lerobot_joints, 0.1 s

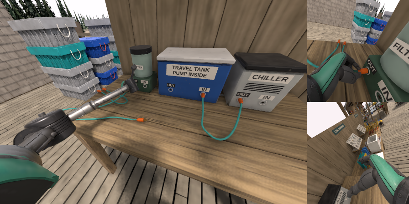R joints 58 119 17 125 85 -99 138, 324 -396 531, 92 -1 -39, -5 -100 -7, 96, tips 15 -12 123, 21 106 124, 4 106 125, -13 107 122, -28 104 102. L joints 64 49 -56 82 9 -75 142, 702 412 67, 78 1 -62, 1 -100 0, 0, tips 12 -39 123, 16 -59 126, 7 -44 65, -10 -41 58, -22 -41 52. Torso joints 214. Base. Head 20 30. Camera 151 32 425, 73 30 -62, 34 -94 -5
{"right_j1.pos": 58.1, "right_j2.pos": 119.2, "right_j3.pos": 16.5, "right_j4.pos": 125.0, "right_j5.pos": 85.3, "right_j6.pos": -99.3, "right_j7.pos": 137.5, "right_grip.pos": 100, "right_thumb_x.pos": 14.9, "right_thumb_y.pos": -12.0, "right_thumb_z.pos": 123.1, "right_index_x.pos": 21.1, "right_index_y.pos": 105.6, "right_index_z.pos": 124.2, "right_middle_x.pos": 3.9, "right_middle_y.pos": 106.3, "right_middle_z.pos": 125.3, "right_ring_x.pos": -12.5, "right_ring_y.pos": 106.7, "right_ring_z.pos": 121.6, "right_little_x.pos": -28.1, "right_little_y.pos": 104.4, "right_little_z.pos": 102.2, "left_j1.pos": 64.0, "left_j2.pos": 48.6, "left_j3.pos": -55.9, "left_j4.pos": 82.1, "left_j5.pos": 8.7, "left_j6.pos": -74.8, "left_j7.pos": 141.8, "left_grip.pos": 0, "left_thumb_x.pos": 11.5, "left_thumb_y.pos": -39.2, "left_thumb_z.pos": 123.1, "left_index_x.pos": 15.6, "left_index_y.pos": -58.8, "left_index_z.pos": 125.8, "left_middle_x.pos": 6.7, "left_middle_y.pos": -44.4, "left_middle_z.pos": 64.6, "left_ring_x.pos": -9.8, "left_ring_y.pos": -41.0, "left_ring_z.pos": 57.5, "left_little_x.pos": -21.6, "left_little_y.pos": -40.7, "left_little_z.pos": 51.9, "t1.pos": 213.6, "forward.pos": 0.0, "left.pos": 0.0, "turn_left.pos": 0.0, "pan.pos": 20.1, "tilt.pos": 29.7}

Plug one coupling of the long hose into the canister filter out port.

{"right_j1.pos": 57.4, "right_j2.pos": 119.3, "right_j3.pos": 16.4, "right_j4.pos": 124.9, "right_j5.pos": 85.0, "right_j6.pos": -98.9, "right_j7.pos": 137.7, "right_grip.pos": 100, "right_thumb_x.pos": 14.9, "right_thumb_y.pos": -12.0, "right_thumb_z.pos": 123.1, "right_index_x.pos": 21.1, "right_index_y.pos": 105.6, "right_index_z.pos": 124.3, "right_middle_x.pos": 3.9, "right_middle_y.pos": 106.3, "right_middle_z.pos": 125.3, "right_ring_x.pos": -12.6, "right_ring_y.pos": 106.7, "right_ring_z.pos": 121.6, "right_little_x.pos": -28.2, "right_little_y.pos": 104.3, "right_little_z.pos": 102.2, "left_j1.pos": 64.8, "left_j2.pos": 46.7, "left_j3.pos": -56.1, "left_j4.pos": 79.5, "left_j5.pos": 8.3, "left_j6.pos": -72.8, "left_j7.pos": 141.4, "left_grip.pos": 0, "left_thumb_x.pos": 19.2, "left_thumb_y.pos": -69.9, "left_thumb_z.pos": 107.2, "left_index_x.pos": 22.7, "left_index_y.pos": -23.2, "left_index_z.pos": 106.6, "left_middle_x.pos": 6.7, "left_middle_y.pos": -44.8, "left_middle_z.pos": 63.5, "left_ring_x.pos": -9.9, "left_ring_y.pos": -41.5, "left_ring_z.pos": 57.0, "left_little_x.pos": -21.4, "left_little_y.pos": -41.2, "left_little_z.pos": 51.4, "t1.pos": 213.5, "forward.pos": 0.1, "left.pos": 0.0, "turn_left.pos": -0.1, "pan.pos": 20.1, "tilt.pos": 29.7}
